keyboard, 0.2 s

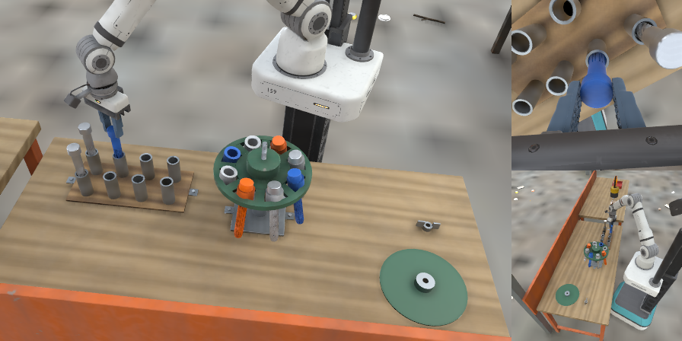R -332 820 924, 0 100 1, -84 0 55, 30. Base. Camera 992, 3 72 69, 100 -4 0

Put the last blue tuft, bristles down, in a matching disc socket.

> r7 x10
